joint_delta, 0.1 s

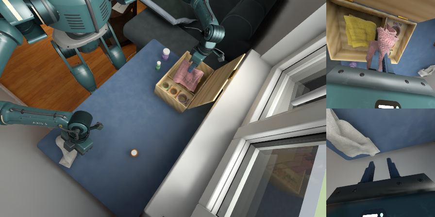R joints 81 52 -89 97 56 -101 122, 502 -370 866, 12 -51 -85, 98 22 1, 36. L joints 88 52 -79 86 96 -92 -134, 522 279 947, 3 -18 -98, 21 -96 18, 11. Torso joints 335. Base. Camera 693 -198 1576, -15 33 -93, 64 75 17

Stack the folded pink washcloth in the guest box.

L455524511513510559480495 B500500500
